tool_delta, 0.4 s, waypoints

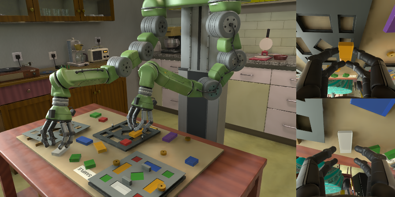R -368 428 799, -10 94 -33, 95 0 -31, 45, tips 18 -31 147, 18 31 147, -18 30 147, -18 -30 147. L -61 421 900, -24 93 -28, 75 0 -67, 30, tips 18 23 146, 18 -23 146, -18 -8 142, -18 7 141. Base. Camera 480, -1 30 95, 100 3 0

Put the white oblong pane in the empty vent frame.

R504502511500500499499t500501500i500499500m500499500r500501500 L505501516500497499486t500499499i500501500m500501500r500500500 B500500500
